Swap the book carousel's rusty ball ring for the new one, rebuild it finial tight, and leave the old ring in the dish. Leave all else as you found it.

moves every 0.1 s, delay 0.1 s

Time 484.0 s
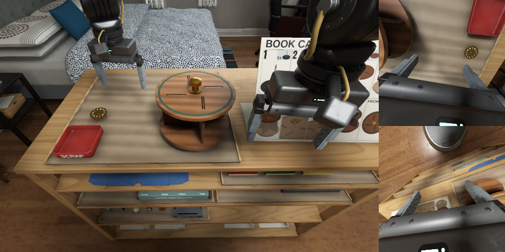C547 R542569306500600500401500512110e596477274 L449582370500600500401500512110e412501320

hold
R500499500 L500499500
R500495500e500496500 L500495500e500496500
R500491500e500490500 L500490500e500490500
R500485500e500485500 L500485500e500485500
R500481499e500481500 L500481499e500481500
R500476499e500478499 L500477499e500478500
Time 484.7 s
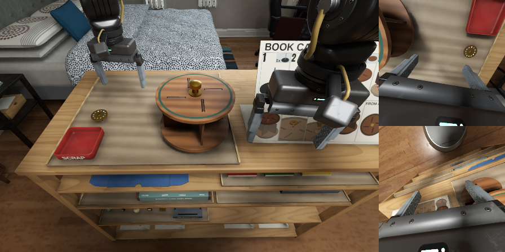C547 R542569306500600500401500512110e596477274 L449582370500600500401500512110e412501320

R500472500e500475498 L500472500e501474499
R500472500e500475498 L500472500e501474499
R500474500e500476499 L500474500e501475499
R500477500e500477500 L500477500e500477500
R500477500e500477500 L500477500e500477500
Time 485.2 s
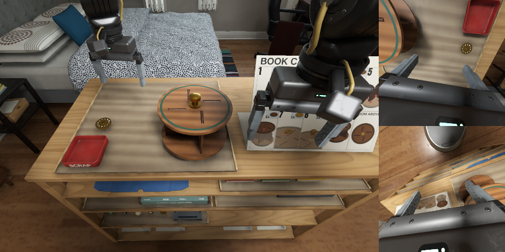C547 R542567306500600500401500512110e596477274 L449580370500600500401500512110e413500319

R500477500e500476500 L500476500e500477500
R500475499e500476499 L500475500e500476500
R500477499e500477500 L500477499e500477500
R500478500e500477500 L500478499e500478500
R500479500e500478501 L500478500e500478500
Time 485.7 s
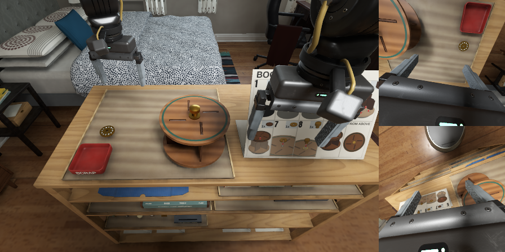C547 R542567306500600500401500512110e596475273 L449580370500600500401500512110e413499319

R500478500e500478501 L500478500e500478501
R500476500e500477500 L500477500e500477500
R500477500e500477500 L500477500e500477500
R500478500e500477500 L500477500e500477500
R500477499e500477500 L501476500e500477500
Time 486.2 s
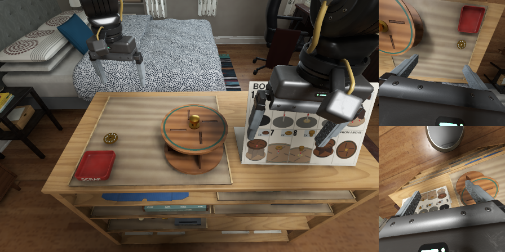C547 R542567306500600500401500512110e596475273 L449580370500600500401500512110e413499319

R500477500e500477500 L500477500e500477500
R500476500e500477500 L500477500e500477500
R500477500e500477500 L500477500e500477500
R500476500e500476500 L500476500e500476500
R500477500e500476500 L500477499e500476500
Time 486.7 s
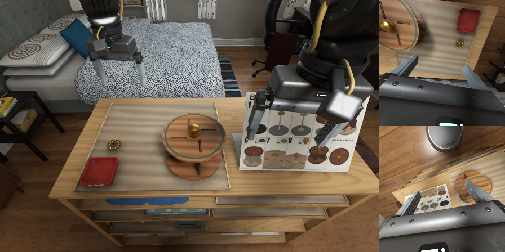C547 R542567306500600500401500512110e596475273 L449580370500600500401500512110e413499319

R500477500e500476500 L500477499e500476500
R500477499e500477500 L500477500e500477500
R500477499e501477500 L500476500e500477500
R500476500e501477500 L500476500e500477500
R501477500e500477500 L500477500e500477500
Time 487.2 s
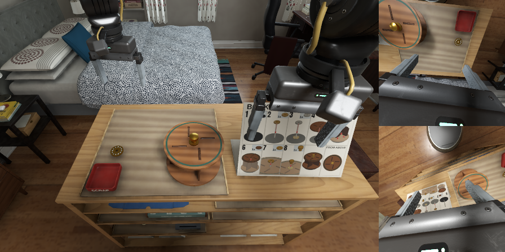C547 R542567306500600500401500512110e596475273 L449580370500600500401500512110e413499319

R500479500e500478501 L500480500e499479501
R500484500e500479504 L500484500e498481502
R500489500e500485504 L500489500e498486502
L500494500
R500498500
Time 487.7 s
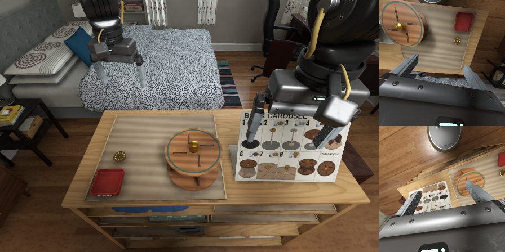C547 R542568306500600500401500512110e596476275 L449581370500600500401500512110e412500320

hold
hold
hold
hold
R496506499497503505496 L503502499500508500500
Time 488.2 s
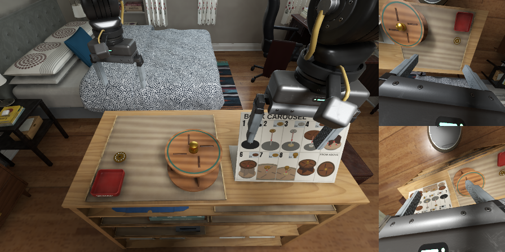C547 R542569306500600500401500512110e596477274 L449582370500600500401500512110e412501320

R492514499492508510484 L507504498500517500494
R486528498483515519500 L515508496500533500500
R481538499476521526483 L521511496500546500490
R477545498470525531500 L526514495500557500500
R476546499467527532487e554591535 L527515494500560500495e514504506
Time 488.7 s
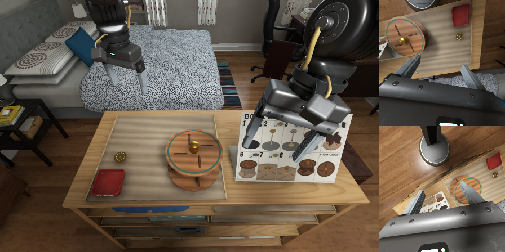C547 R537578305478596483406484530081e608491285 L454584369500600500412500548100e415501321

R475545499466528532500e551598524 L526514493500561500500e513508509
R473543499467528532487e547604513 L525514492500562500496e514508509
R474541500468529532500e540607502 L524514492500562500500e514509509
R475542502467530532488e532608492 L525515491500562500495e517506506
R478542504467531531500 L526515492500562500500e519502504
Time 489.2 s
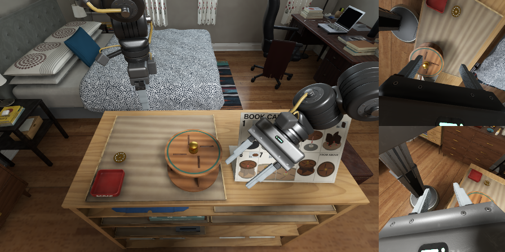C547 R524599304425554463443474578056e630536296 L465592366500600500493500600091e421504324

R480542505468531530487 L526515492500562500495e520501503
R482541506468531529500 L526514492500562500500e520503504
R482542507468531529493 L525515492500562500496e518509506
R483543508468531528500 L524514493500562499500e520506504
R485544508468532528500 L524514493500562499495e521505503
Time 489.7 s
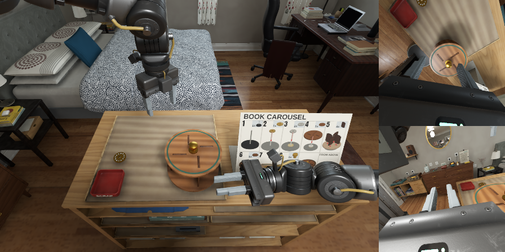C547 R515616306401503488489504599024e634584286 L476598363499600500575501567077e430506326

R487545508469532528500 L525514493500562500500e521506503
R488547509469533528500 L526515492500563500496
R489548511469533527500 L526515492500562500500e522508503
R490549513468533526500 L525515493500562499495e522507502
R491548514469533526500 L525515493500561499500e523506501
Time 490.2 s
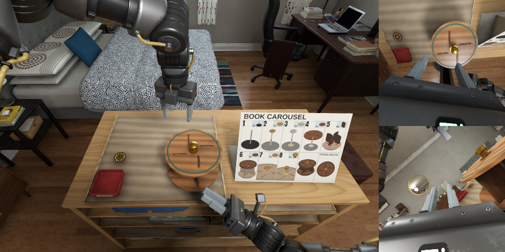C547 R508640311420468551524561576024e616627263 L490606359499600500592501461068e441509328

R491548516470532525500 L524515493500562500495e523508501
R491547516472531524500 L522518494500562500500e521511502
R493545516474529522500 L518520495500562500494e516515504
R494542514476527520500 L511526497500562500500e509519507
R494538513479525519500 L505529498500562499494e506521508
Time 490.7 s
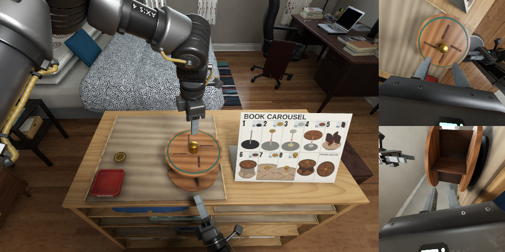C547 R505662318467480592518595527024e580648238 L501614357500600500516500401052e452514329

R495530510484520515500 L501532500500561499500e502523509
R496520506489515511500 L499530501500557500500e501524509
R499510503494508506500 L500523500500544500500e501519507
L501515500500530500500e501512504
L502507500500515500500
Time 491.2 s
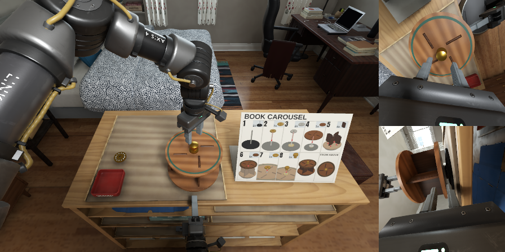C547 R503675322497499600500600501024e555649230 L502628356500600500430500428046e454524333

L501502500500506500497
R499500500 L500500499500501500497
L499500500500500500497
R499500500 L499500500
hold
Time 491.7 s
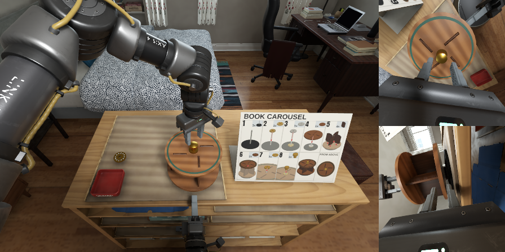C547 R503675322498500600500600500024e555649230 L502629356500600500421500439043e454525333

hold
hold
R500500503 L500504500
R499500507 L500510500
R499500513 L500519500
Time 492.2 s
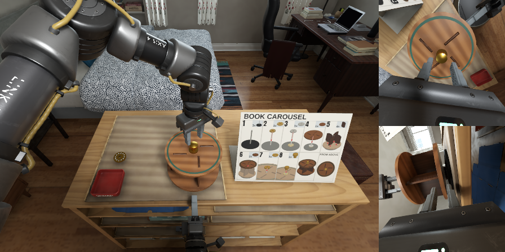C547 R503675322497500600500600500024e555649230 L502630356500600500421500439043e454526333

R499500517 L500525500e500521506
R500500521 L500525500e498525507
R500500522 L499521500e498522506
R500500522 L499514500
R500499520 L500509500
